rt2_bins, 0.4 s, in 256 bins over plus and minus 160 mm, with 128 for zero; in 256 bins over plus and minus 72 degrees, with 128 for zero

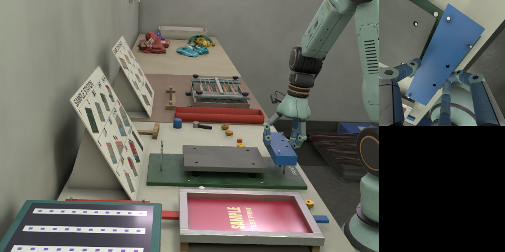R 128 -305 91, 12 1 -99, -99 1 -12, 42, tips 0 -52 146, 7 16 140, -6 16 141. Base. Camera 475 1034 561, -5 -95 -30, -100 3 5

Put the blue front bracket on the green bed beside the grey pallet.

0 127 129 121 128 128 128 207 128 128 128 128 128 128 128 128 128 128 128 128
